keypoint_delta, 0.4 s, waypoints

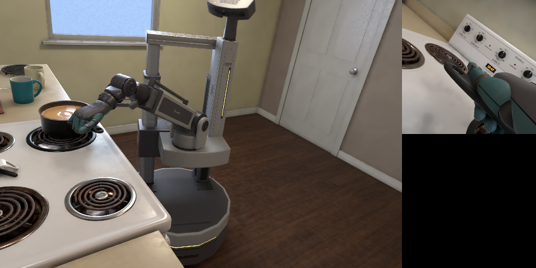R -310 474 834, -16 93 -33, -58 -35 -74, 0, tips 59 102 73, 22 37 74, 5 33 72, -11 32 75, -28 48 82. Camera 510, 6 43 90, 99 -13 0

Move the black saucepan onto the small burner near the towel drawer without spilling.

R505495495489501513490502513t505493507i500500495m500501493r500501491l500499498
